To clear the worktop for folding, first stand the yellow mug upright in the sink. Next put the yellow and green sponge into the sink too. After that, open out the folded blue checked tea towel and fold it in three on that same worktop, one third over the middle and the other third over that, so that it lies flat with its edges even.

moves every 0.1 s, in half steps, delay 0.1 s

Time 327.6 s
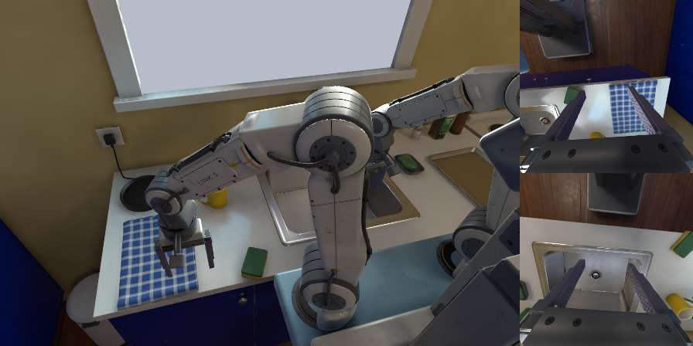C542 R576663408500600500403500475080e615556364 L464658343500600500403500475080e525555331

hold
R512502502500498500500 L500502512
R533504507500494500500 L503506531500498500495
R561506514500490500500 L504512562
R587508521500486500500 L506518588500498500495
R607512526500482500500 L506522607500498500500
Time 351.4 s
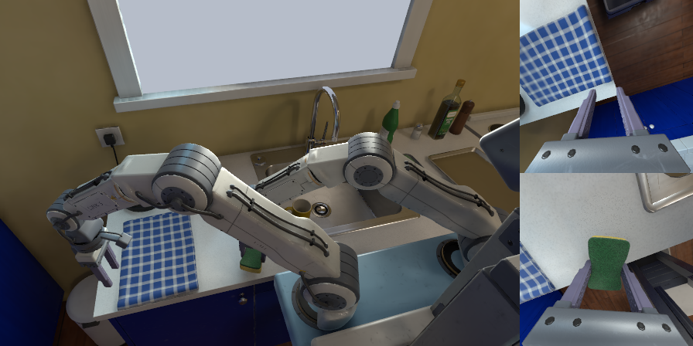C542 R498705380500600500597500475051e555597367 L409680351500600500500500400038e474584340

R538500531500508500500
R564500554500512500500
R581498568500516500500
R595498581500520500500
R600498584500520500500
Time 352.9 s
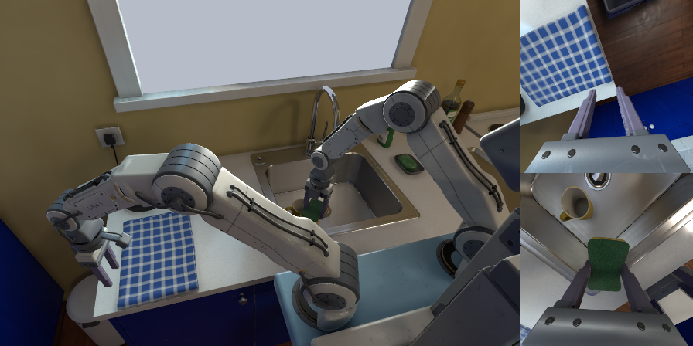C542 R552704426500600500581500441051e583582395 L409680351500600500500500400038e474584340

R602498585500520500500
R602498585500520500500
R601500586501522498500
R601502586501522498500
R600512584501522498500
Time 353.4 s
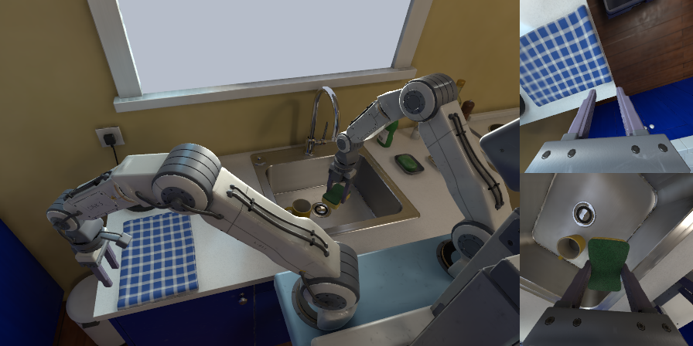C542 R574704445500600500570500429051e596583406 L409680351500600500500500400038e474584340

R596526579502522501500
R582558567500518500500
R562588553501512498500
R537612532
R517624514
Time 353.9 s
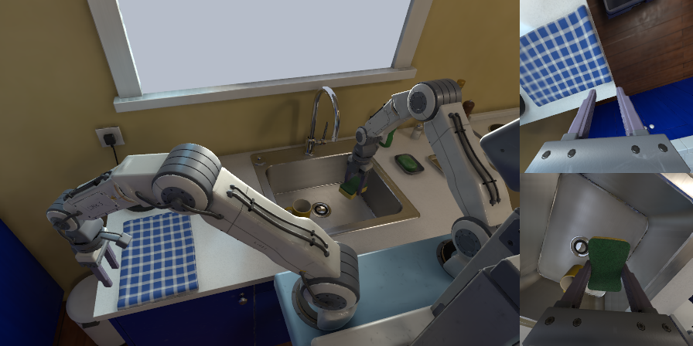C542 R593713461500600499559500419051e606592418 L409680351500600500500500400038e474584340

R504630505502500501500
R502632501
R500626500
R500614500
R500592500
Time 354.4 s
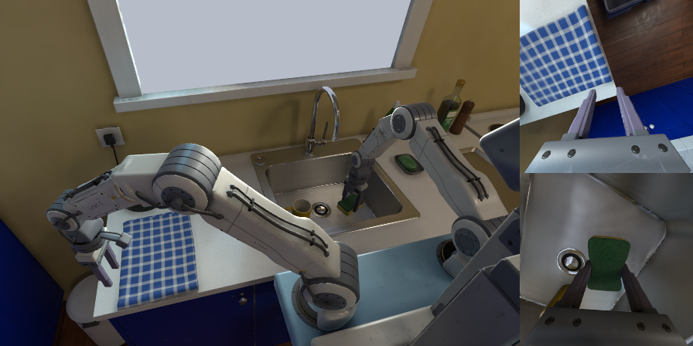C542 R596741463500600500559500419051e605614428 L409680352500600500500500400038e474584340

R500568500
R500548500
R500534500500500500528
R500522500
hold
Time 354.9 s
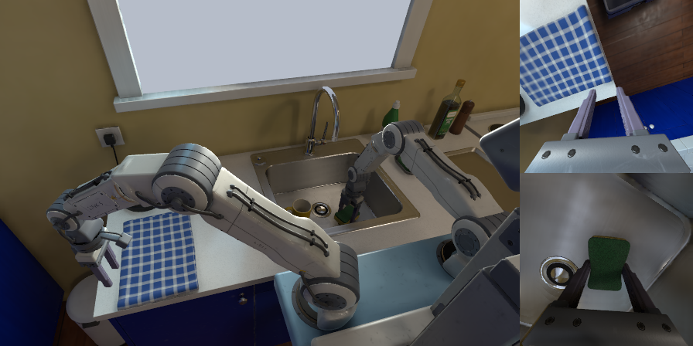C542 R596757463500600500559500419072e604628430 L409680351500600500500500400038e474584340

hold
hold
hold
R500478500
R500452500
R500420500
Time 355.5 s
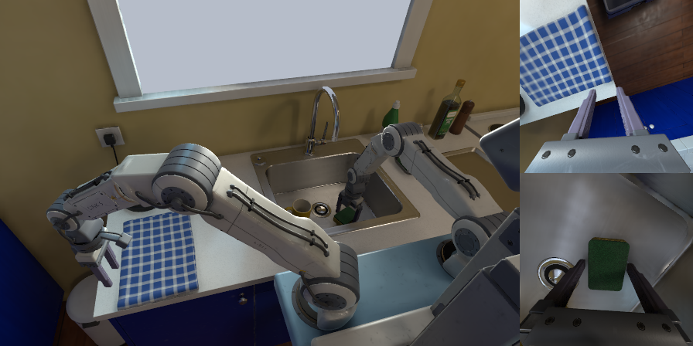C542 R596757463500600500559500419079e604629430 L409680351500600500500500400038e474584340

R500396500
R500380500
R500374500
R501372498
R497374498
